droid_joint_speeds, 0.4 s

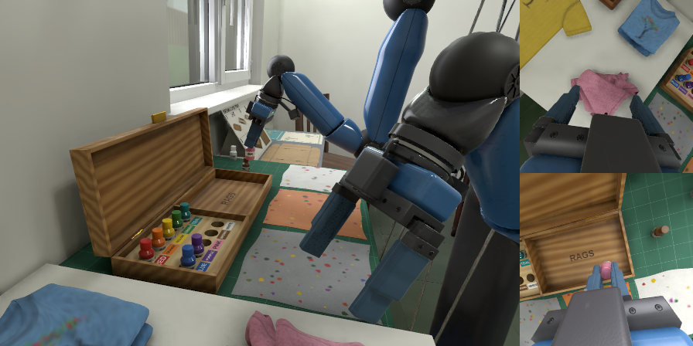R joints 32 -1 133 -1 -112 1, 391 -413 158, 28 -19 -94, -55 -83 0, 19. L joints 8 4 132 5 -104 -7, 501 260 195, 52 0 -85, -1 -100 0, 94. Torso joints 640. Base. Camera 670 500 391, -30 -90 -33, -95 31 4

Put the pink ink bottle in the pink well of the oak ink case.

[-0.73, 0.08, -0.09, -0.22, -0.01, 0.46, 0.85, 0.00, 0.00, 0.00, 0.00, 0.00, 0.00, 0.00, 0.000, 0.000, 0.000, 0.000]
